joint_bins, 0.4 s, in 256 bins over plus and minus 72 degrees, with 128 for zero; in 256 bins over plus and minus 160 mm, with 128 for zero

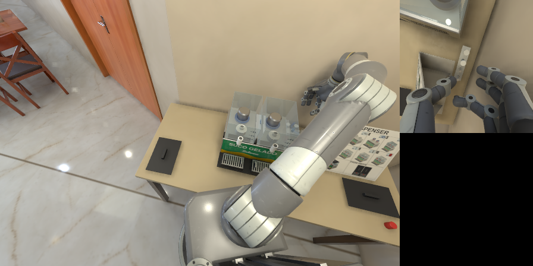R joints 58 57 18 55 -35 78 -57, 547 -557 255, 8 -1 -100, 98 -16 8, 43, tips 0 -34 176, 30 31 178, 0 32 178, -30 -16 152. Torso joints 823. Base. Camera 11 146 921, 56 -8 -82, -15 -99 0

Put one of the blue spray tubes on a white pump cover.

128 132 128 130 129 121 131 73 128 128 128 128 128 128 128 128 128 128 128 128 128 128 128 128
